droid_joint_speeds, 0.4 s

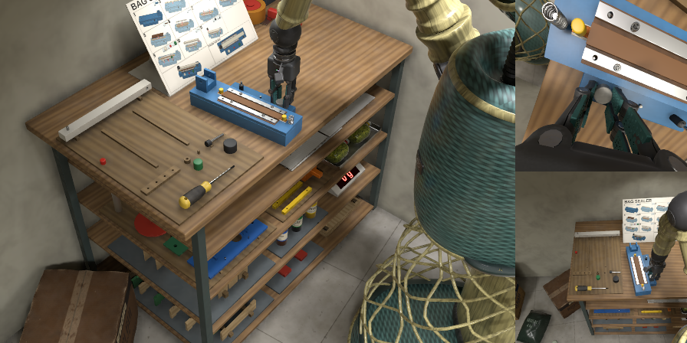R joints 148 5 -25 132 29 -19 68, 503 -414 57, 1 0 -100, 87 -50 0, 26. Torso joints 581. Base. Camera 601 1131 1276, -1 -71 -70, -100 1 0

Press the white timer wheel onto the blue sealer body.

[0.05, -0.04, -0.02, 0.01, -0.01, -0.05, 0.01, 0.84, 0.000, 0.000, 0.000, 0.000]
